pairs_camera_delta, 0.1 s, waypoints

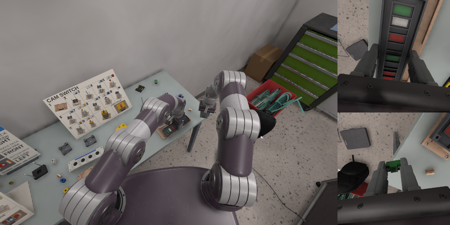R 231 19 960, 0 56 83, -98 -18 12, 27. L 52 77 963, 0 57 82, -59 -66 45, 57. Base. Camera 890, 0 -57 -82

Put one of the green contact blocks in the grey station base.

R: position x=+0 y=+0 z=+0 rotation rx=+0.0 ry=-0.2 rz=-0.3 grip=-26 | L: position x=-14 y=-6 z=+18 rotation rx=+0.1 ry=-0.7 rz=-0.6 grip=-10 | base forward=+0 left=+0 turn_left=+0.0
